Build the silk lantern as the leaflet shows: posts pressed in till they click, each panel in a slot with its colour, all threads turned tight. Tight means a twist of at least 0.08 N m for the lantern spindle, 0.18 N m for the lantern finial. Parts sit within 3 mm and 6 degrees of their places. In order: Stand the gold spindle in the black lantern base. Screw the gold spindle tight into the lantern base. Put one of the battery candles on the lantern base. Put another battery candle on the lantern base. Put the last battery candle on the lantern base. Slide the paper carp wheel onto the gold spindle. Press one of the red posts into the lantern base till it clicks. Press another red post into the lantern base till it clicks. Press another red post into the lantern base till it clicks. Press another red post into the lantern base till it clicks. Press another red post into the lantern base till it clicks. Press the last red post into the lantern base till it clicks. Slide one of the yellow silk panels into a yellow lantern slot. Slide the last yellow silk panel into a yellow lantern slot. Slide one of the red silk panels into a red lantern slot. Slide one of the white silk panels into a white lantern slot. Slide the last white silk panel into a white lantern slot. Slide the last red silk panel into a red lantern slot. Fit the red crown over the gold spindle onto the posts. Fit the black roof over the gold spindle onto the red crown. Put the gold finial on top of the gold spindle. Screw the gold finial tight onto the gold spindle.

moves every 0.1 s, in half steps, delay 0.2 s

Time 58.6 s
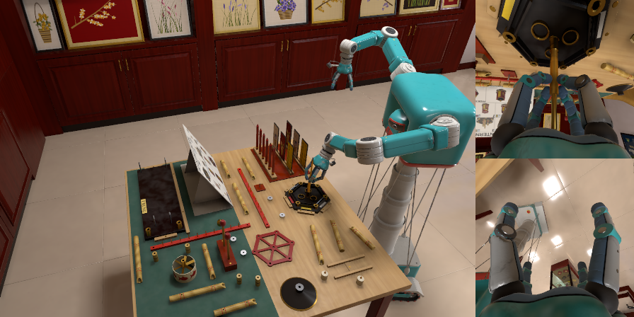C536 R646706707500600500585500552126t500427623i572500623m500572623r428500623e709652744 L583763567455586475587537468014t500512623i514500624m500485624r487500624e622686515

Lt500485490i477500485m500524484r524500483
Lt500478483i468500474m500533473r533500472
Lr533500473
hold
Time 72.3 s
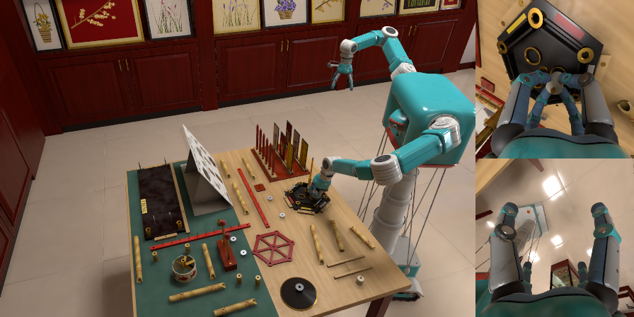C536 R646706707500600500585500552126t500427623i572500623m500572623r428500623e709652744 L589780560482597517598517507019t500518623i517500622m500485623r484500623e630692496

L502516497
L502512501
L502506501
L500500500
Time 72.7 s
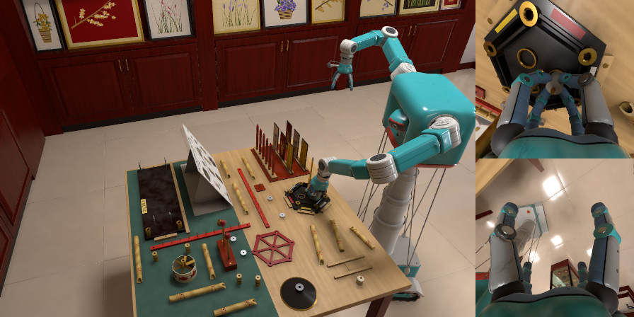C536 R646706707500600500585500552126t500427623i572500623m500572623r428500623e709652744 L589784560484598515599515507019t500518623i517500622m500485623r484500623e629695498

Lt500489494r516501491
hold
Lt500489495
hold
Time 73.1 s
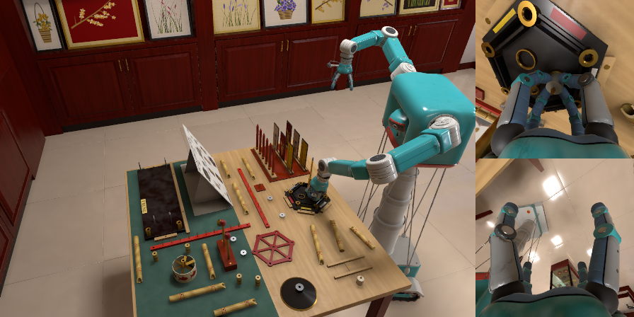C536 R646706707500600500585500552126t500427623i572500623m500572623r428500623e709652744 L588784560484598515599515507019t500518623i517500622m500485623r484500623e629695498

Lt500492496i489500495m500511494r512500494
Lt500497499i496500499m500504499r504500499
Lt500501500i501500500m500499500r499500500
Lt500502500i502500500m500498500r498500500
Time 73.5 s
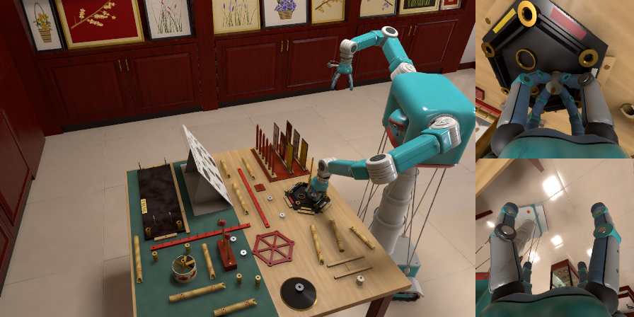C536 R646706707500600500585500552126t500427623i572500623m500572623r428500623e709652744 L588784560484598515599515507020t500518623i517500622m500485623r484500623e629695498

Lt500503500i503500500m500497500r497500500
Lt500504500i504500500m500496500r496500500
Lt500506500i506500500m500492500r493500500
Lt500504500
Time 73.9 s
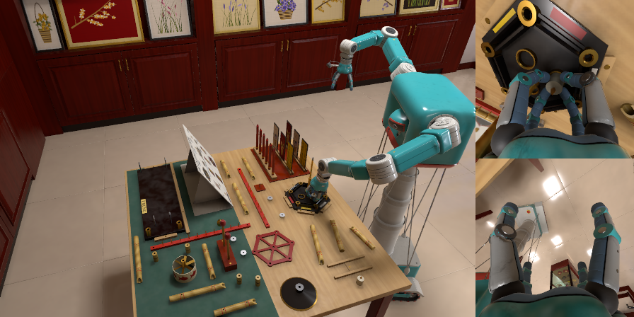C536 R646706707500600500585500552126t500427623i572500623m500572623r428500623e709652744 L588784560484598515599515507027t500522623i520500623m500481623r480500623e629695498

hold
hold
hold
hold
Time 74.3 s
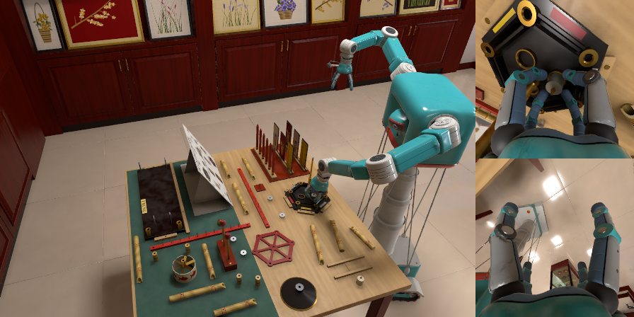C536 R646706707500600500585500552126t500427623i572500623m500572623r428500623e709652744 L588784560484598515599515507037t500525623i525500623m500475623r475500623e629695498

hold
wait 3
L501494498
L503482500
L504466495t500503500i503500500m500497500r497500500
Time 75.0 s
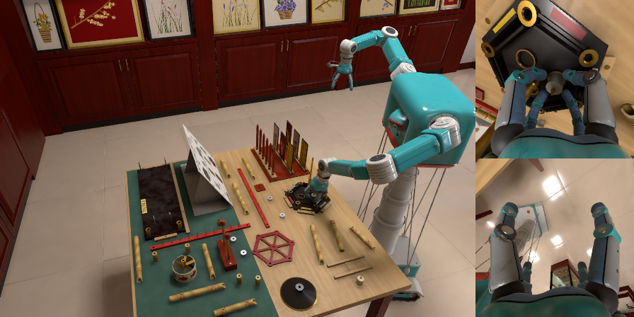C536 R646706707500600500585500552126t500427623i572500623m500572623r428500623e709652744 L588784560484598515599515507037t500525623i525500623m500475623r475500623e629695498

L508452479500494497500
L516448454499486494500
L521464419497474490500
L525484390492464487500
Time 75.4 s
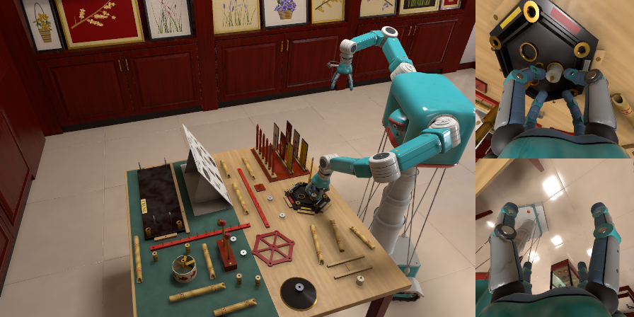C536 R646706707500600500585500552126t500427623i572500623m500572623r428500623e709652744 L589777557485598514599514510042t500528623i527500623m500472623r472500623e630691495

L527496377491460486500e543474440
L528498375491460486500e545474444
L527496374489460487500e543474450
L528496372488460489500
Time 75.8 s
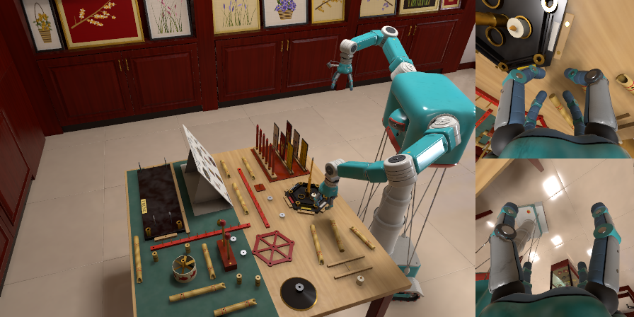C536 R646706707500600500585500552126t500427623i572500623m500572623r428500623e709651744 L595773533491599505594507534043t500528623i528500623m500472623r472500623e638684482

L527494374487460491500
L528496375487460491500
L528496375486460492500
L527496374485460494500
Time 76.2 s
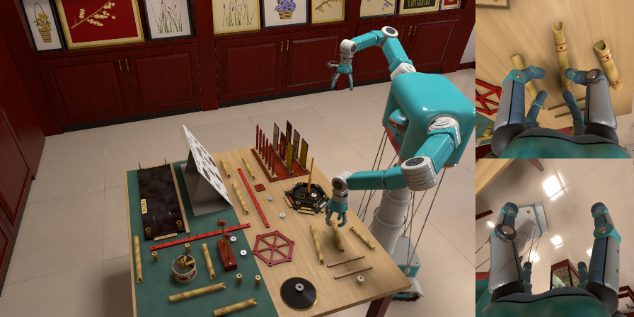C536 R646706707500600500585500552126t500427623i572500623m500572623r428500623e709652744 L600773505499600495580504561043t500528623i528500623m500472623r472500623e648679472

L526496375484460496500
L527496374484460496500
L526496375482460497500
L526498375482460497500e516494492
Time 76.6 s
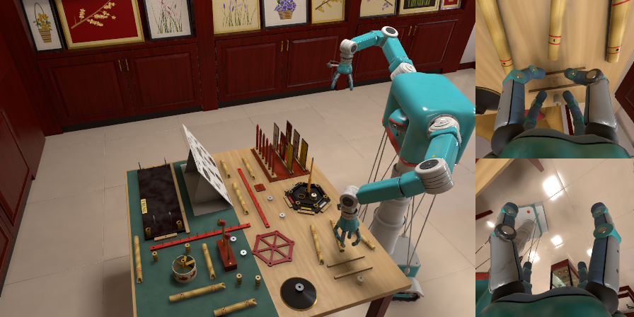C536 R646706707500600500585500552126t500427623i572500623m500572623r428500623e709652744 L606773477507599485558509581043t500528623i528500623m500472623r472500623e657677465

L524502384484464498500
L520508401486470499500
L513520441490482500500
L504522481
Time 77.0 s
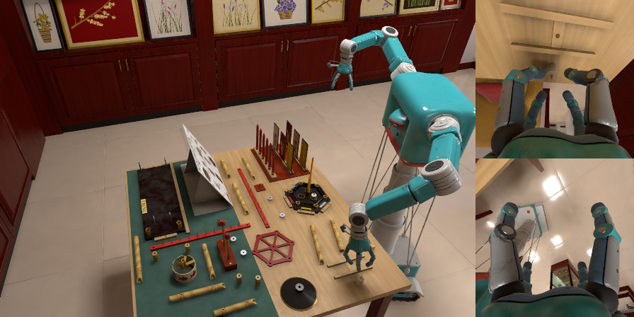C536 R646706707500600500585500552126t500427623i572500623m500572623r428500623e709652744 L611773451514596476533518593043t500528623i528500623m500472623r472500623e661676463

L500514500
hold
L502498501
hold
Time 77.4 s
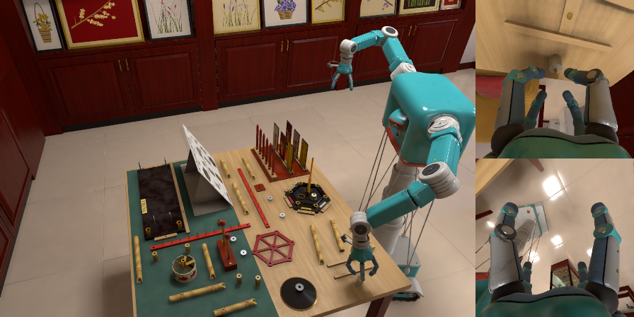C536 R646706707500600500585500552126t500427623i572500623m500572623r428500623e709652744 L612777446515595474528521594043t500528623i528500623m500472623r472500623e660679463

hold
hold
L502514501
L502532504
L502540504
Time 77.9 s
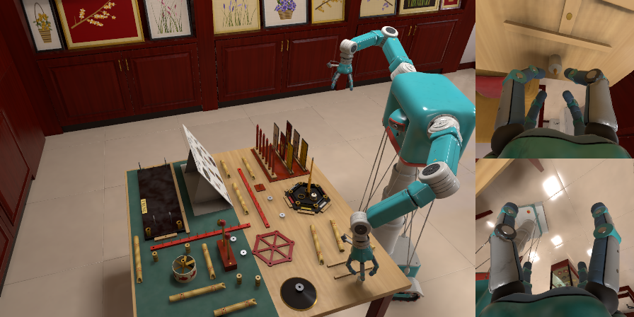C536 R646706707500600500585500552126t500427623i572500623m500572623r428500623e709652744 L612778446515595474528521594043t500528623i528500623m500472623r472500623e660680463

L499538502
L500528500
L500516500
L502506501
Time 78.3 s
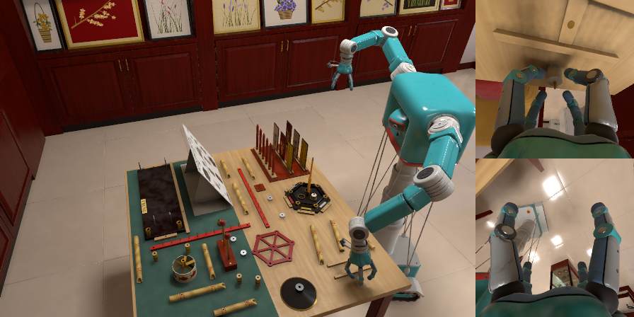C536 R646706707500600500585500552126t500427623i572500623m500572623r428500623e709652744 L612787447515595474528521594043t500528623i528500623m500472623r472500623e658686465

hold
hold
L501498498t500496500i497500500m500504500r505500500
Lt500495500i496500500m500505500
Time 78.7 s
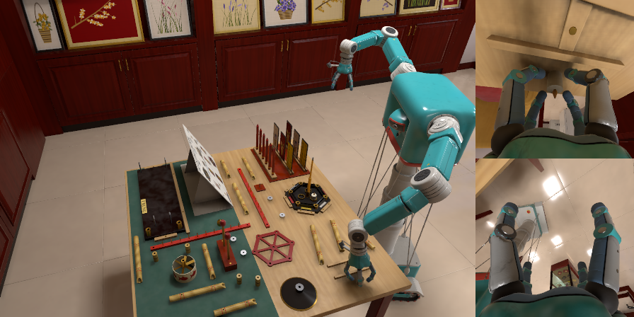C536 R646706707500600500585500552126t500427623i572500623m500572623r428500623e709652744 L613788447515595474528521594043t500528623i528500623m500472623r472500623e657687465

Lt500495500i496500500m500505500r505500500
Lt500495500i496500500m500505500r506500500
Lt500495500i496500500m500505500r505500500
Lt500495500i496500500m500505500r506500500
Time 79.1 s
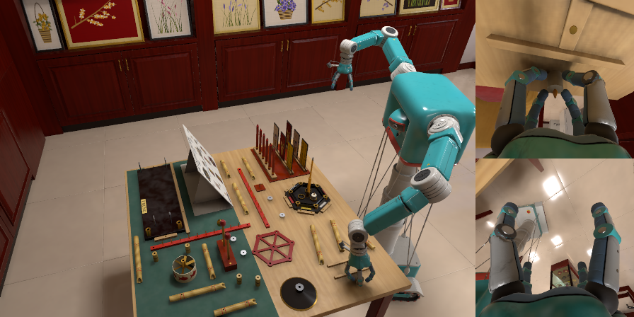C536 R646706707500600500585500552126t500427623i572500623m500572623r428500623e709652744 L613788447515595474528521594034t500523623i525500623m500476623r477500623e657687465

Lt500495500i496500500m500505500r506500500
Lt500495500i496500500m500505500r506500500
Lt500499500i496500501m500503500r506500500
Li495500500m500501499r501500499
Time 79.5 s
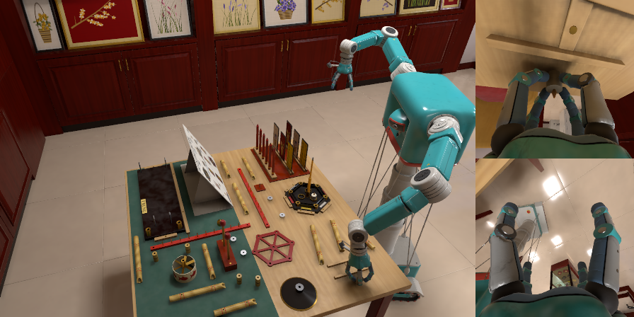C536 R646706707500600500585500552126t500427623i572500623m500572623r428500623e709652744 L613788447515595474528521594023t500517624i519500623m500481624r483500624e657687465

Lt500496498i497500498m500506497r506500497
Lt500491496i491500495m500512495r512500494
Lt500488494i487500492m500516492r517500491
Lt500491496i489500495m500513495r514500494
hold
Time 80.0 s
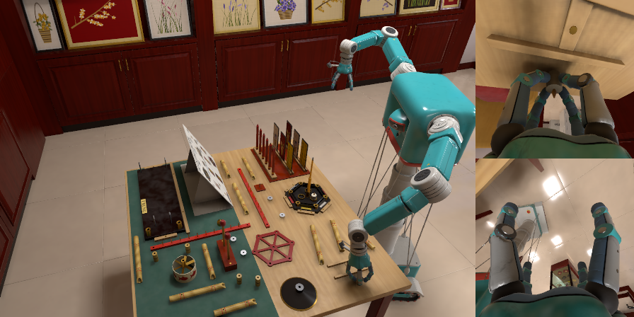C536 R646706707500600500585500552126t500427623i572500623m500572623r428500623e709652744 L613788447515595474528521594020t500516623i518500623m500483623r484500624e657687465

Lm500512495r513500494
hold
hold
L502480501
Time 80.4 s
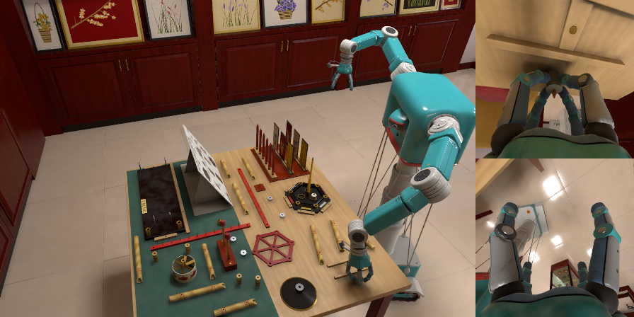C536 R646706707500600500585500552126t500427623i572500623m500572623r428500623e709652744 L613788447515595474528521594020t500516623i518500623m500483623r484500624e657687465

L502460501
L502436501
L503424512500502500500
L511442553500508500500
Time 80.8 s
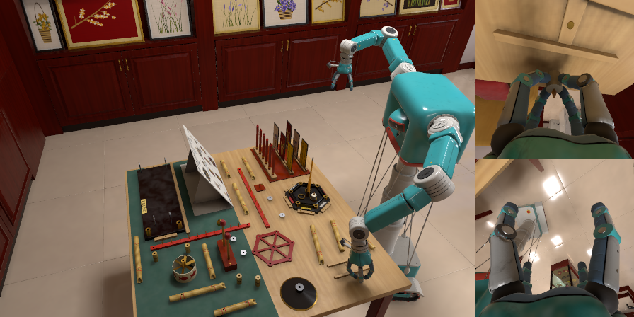C536 R646706707500600500585500552126t500427623i572500623m500572623r428500623e709652744 L613781447515595474528521594020t500516623i518500623m500483623r484500624e660681463

L520470596501512498500
L525486619503516500500
L524492624502518501500e491488506
L525494622502518501500e479494512
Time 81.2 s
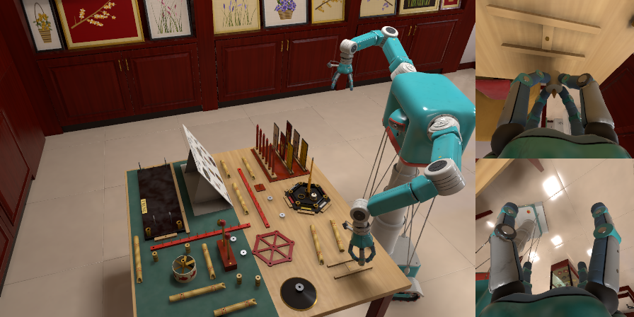C536 R646706707500600500585500552126t500427623i572500623m500572623r428500623e709652744 L616772465513596473536521591020t500516623i518500623m500483623r484500624e663674462

L524494624503518500500
L524494624501516498500
L526492622501516498500
L526492622501518498500
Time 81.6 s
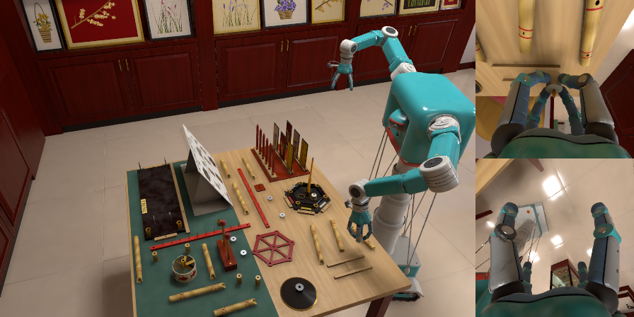C536 R646706707500600500585500552126t500427623i572500623m500572623r428500623e709652744 L621771491509596472548520585020t500516623i518500623m500483623r484500624e657675465

L526492622500518500500
L523492622502518501500e436526555
L523494622502518501500e430526570
L524494621500518500500e430530580
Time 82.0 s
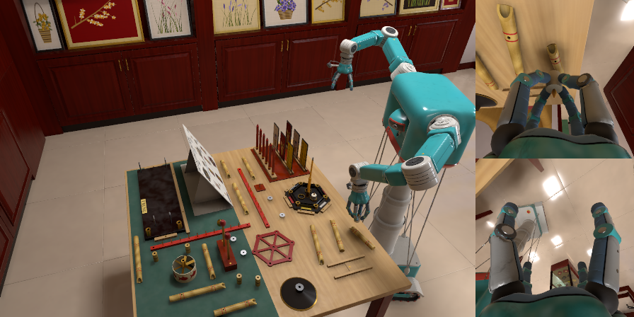C536 R646706707500600500585500552126t500427623i572500623m500572623r428500623e709652744 L626770515505596472558520579020t500516623i518500623m500483623r484500624e649679471

L524492621500518500500e434532588
L514492621500518500500e437528605
L497494621500518500500
L470494617500518500500
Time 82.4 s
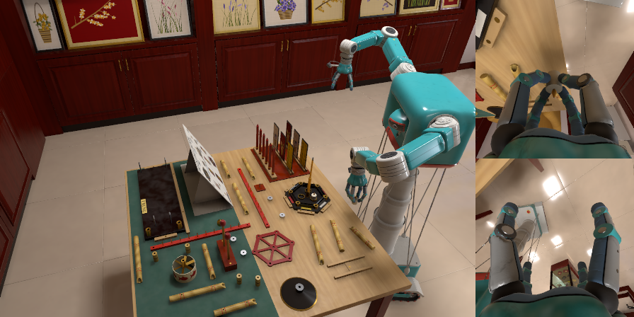C536 R646706707500600500585500552126t500427623i572500623m500572623r428500623e709652744 L631769545500596472569520569020t500516623i518500623m500483623r484500624e630686494

L446494606500518500500
L419494585500516500500
L399496568500514500500
L389498555499512502500
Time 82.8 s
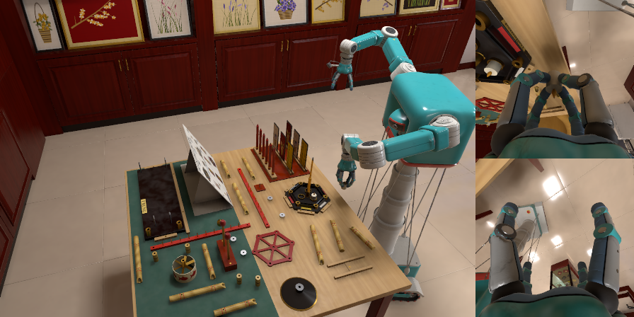C536 R646706707500600500585500552126t500427623i572500623m500572623r428500623e709652744 L620768568497596471578520560020t500516623i518500623m500483623r484500624e622689515

L386498546499510502500t500490495i488501494m500514493r515501492
L385502536500510503500t500489495i486501493m500516492r517501491
L392510526500510503500t500488494i485501492m500517491r518501490
L428528505i485501492r518501490
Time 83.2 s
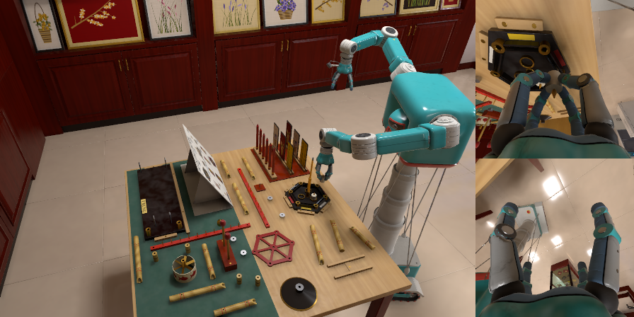C536 R646706707500600500585500552126t500427623i572500623m500572623r428500623e709652744 L595769578495595471582521553020t500516623i518500622m500483623r485500623e621690530

L466540483i485501493r518501491
L487538473i485501493r518501491
L495526479t500492497i490501496m500512495r513501494
L500512490t500492496i490501495r513501493
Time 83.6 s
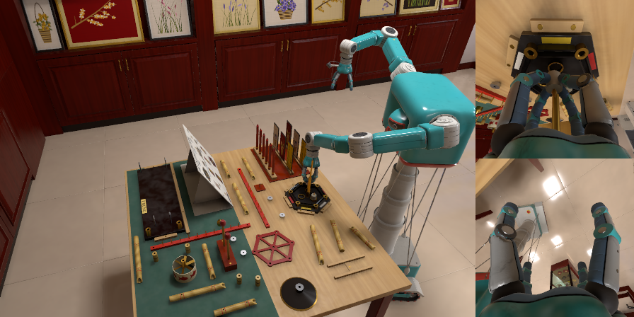C536 R646706707500600500585500552126t500427623i572500623m500572623r428500623e709652744 L585775578494595471583521551019t500516623i518500622m500483623r485500623e622694535

Li489501495r513501493
Lt500491496i489501495r513501494
L501498498i489501495r513501494
Li489501495r513501494
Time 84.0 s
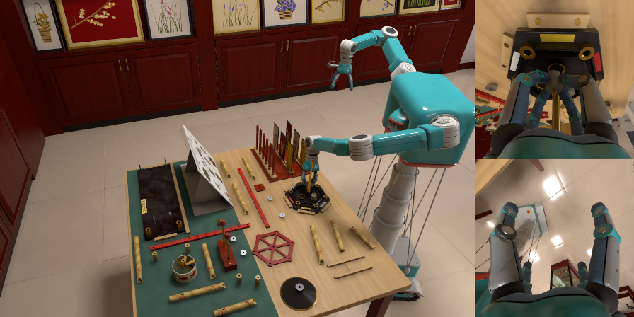C536 R646706707500600500585500552126t500427623i572500623m500572623r428500623e709652744 L585778576494595471583521551020t500516623i518500622m500483623r485500623e622696534

Li489501495r513501493
Li489501495r513501494
Li489502495r513502494
L503498500501500498500i489502495r513502494
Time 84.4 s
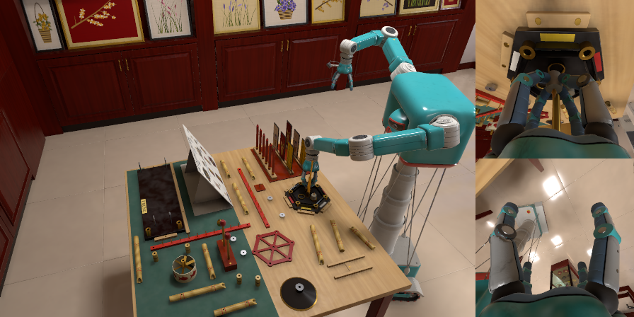C536 R646706707500600500585500552126t500427623i572500623m500572623r428500623e709652744 L584778576494595471583521551020t500516623i518500622m500483623r484500623e622696534

L505506496506502495500i489502495r513502494
L506514492513500492500i489502495r513502494
L505516494511500495500i489502495r513502494
L501516498i489502495r513502494
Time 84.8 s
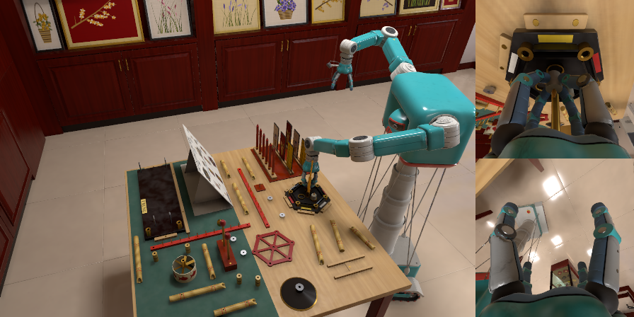C536 R646706707500600500585500552126t500427623i572500623m500572623r428500623e709652744 L585780575497597475584516552020t500516623i518500622m500483623r484500624e622698532

L502516501i489502495r513502494
L502514501i489502495r513502494
Li489502495r513502494
L501500498i489502495r513502494
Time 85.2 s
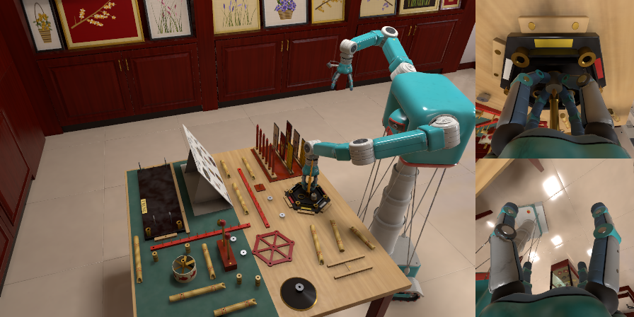C536 R646706707500600500585500552126t500427623i572500623m500572623r428500623e709652744 L585784575497597477584515552020t500516623i518500622m500483623r484500624e623700532

Lt500490495i488502494m499513493r515502492
Lt500489495i486502494m499515493r517502492
Lt500488494i485502492m499516492r518502490
Li485502492r518502490
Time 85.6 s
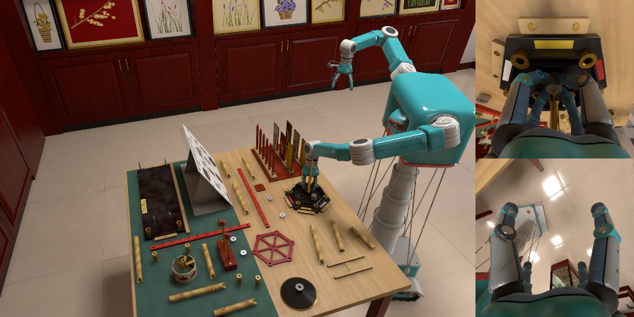C536 R646706707500600500585500552126t500427623i572500623m500572623r428500623e709652744 L585784575497597477584515552020t500516623i518500622m500483623r485500623e623700532

R500496500 Lt500491496i488501495m500512495r514501494
R501486498 Lt500497499i496501499m500504499r505501499
R499476492500498500500t500504500i496500500m500496500r504500500 Lt500501500i501500500m500499500r499500500
R482478460500490500500t500512500i488500500m500488500r512500500 Lt500502500i502500500m500498500r498500500
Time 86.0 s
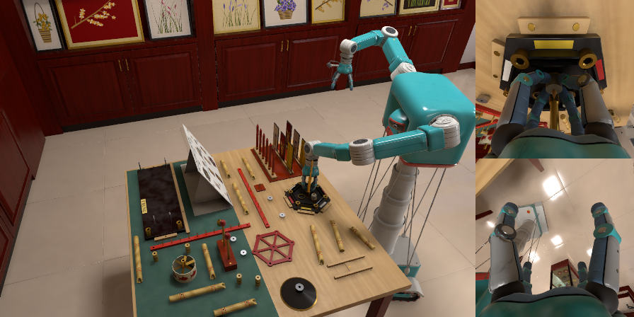C536 R646706707500600500585500552126t500427623i572500623m500572623r428500623e709652744 L585784575497597477584515552020t500516623i518500622m500483623r484500624e623700532

R465488423500480500500 Lt500503500i503500500m500497500r497500500
R450500398500472500500t500510499i490500499m500490499r510500499 Lt500504500i504500500m500496500r496500500
R446508387500470500500t500506499i490500499m500490499r510500499 Lt500507500i508500500m500493500r492500499
R447512383500470500500t500505500i489500500m500489500r511500500e382470445 Li505500500m500495500
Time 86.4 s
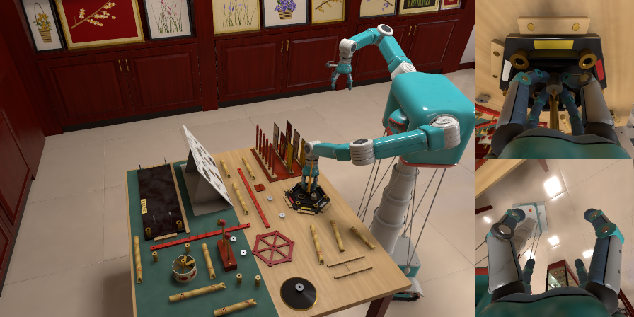C536 R639703693500600500578500563107t500440623i560500623m500560623r440500623e695647740 L585784575497597477584515552027t500520623i521500623m500479623r481500624e623700532

R447512383499468502500t500505500i488500500m500488500r512500500e386474433 L502492501
R447510383499468502500t500506500i487500500m500487500r513500500 L502482501
R447512385499468502500t500508500i488500500m500488500r512500500 L502468501
R449512387499470502500t500508500i488500500m500488500r512500500 L502448504
